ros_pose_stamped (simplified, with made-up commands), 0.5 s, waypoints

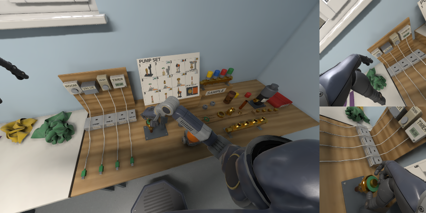R 475 -51 131, 0 0 -100, 71 70 0, 33, tips 15 13 109, 16 80 110, 6 44 70, -10 41 61, -22 40 55. L 468 354 492, 0 0 -100, -100 0 0, 96, tips 15 12 123, 23 -106 124, 6 -106 125, -10 -40 66, -22 -39 59. Base. Head -14 49. Camera 109 -18 693, 64 -16 -75, -25 -97 0
right_pose: {position: {x: 0.4750, y: -0.0510, z: 0.1315}, orientation: {x: 0.387, y: 0.922, z: 0.002, w: 0.001}}
right_gripper: {position: 0.0334}
right_thumb: {thumb_x: 0.0154, thumb_y: 0.0133, thumb_z: 0.1091}
right_index: {index_x: 0.0159, index_y: 0.0799, index_z: 0.1102}
right_middle: {middle_x: 0.0061, middle_y: 0.0436, middle_z: 0.0703}
right_ring: {ring_x: -0.0096, ring_y: 0.0414, ring_z: 0.0612}
right_little: {little_x: -0.0219, little_y: 0.0402, little_z: 0.0554}
left_pose: {position: {x: 0.4678, y: 0.3535, z: 0.4915}, orientation: {x: 0.707, y: -0.707, z: 0.000, w: 0.002}}
left_gripper: {position: 0.0960}
left_thumb: {thumb_x: 0.0151, thumb_y: 0.0123, thumb_z: 0.1230}
left_index: {index_x: 0.0232, index_y: -0.1056, index_z: 0.1243}
left_middle: {middle_x: 0.0060, middle_y: -0.1062, middle_z: 0.1253}
left_ring: {ring_x: -0.0102, ring_y: -0.0398, ring_z: 0.0663}
left_little: {little_x: -0.0216, little_y: -0.0388, little_z: 0.0594}
base: {forward: 0.0000, left: 0.0000, turn_left: 0.000}
head: {pan: -0.251, tilt: 0.851}

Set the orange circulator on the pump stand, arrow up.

right_pose: {position: {x: 0.4748, y: -0.0509, z: 0.1401}, orientation: {x: 0.387, y: 0.922, z: 0.002, w: 0.001}}
right_gripper: {position: 0.0344}
right_thumb: {thumb_x: 0.0153, thumb_y: 0.0125, thumb_z: 0.1097}
right_index: {index_x: 0.0159, index_y: 0.0803, index_z: 0.1108}
right_middle: {middle_x: 0.0061, middle_y: 0.0436, middle_z: 0.0741}
right_ring: {ring_x: -0.0098, ring_y: 0.0414, ring_z: 0.0642}
right_little: {little_x: -0.0219, little_y: 0.0402, little_z: 0.0579}
left_pose: {position: {x: 0.4676, y: 0.3534, z: 0.4916}, orientation: {x: 0.707, y: -0.707, z: 0.000, w: 0.001}}
left_thumb: {thumb_x: 0.0151, thumb_y: 0.0120, thumb_z: 0.1231}
left_index: {index_x: 0.0231, index_y: -0.1057, index_z: 0.1242}
left_ring: {ring_x: -0.0103, ring_y: -0.0402, ring_z: 0.0663}
left_little: {little_x: -0.0207, little_y: -0.0389, little_z: 0.0591}
base: {forward: 0.0001, left: 0.0000, turn_left: 0.000}
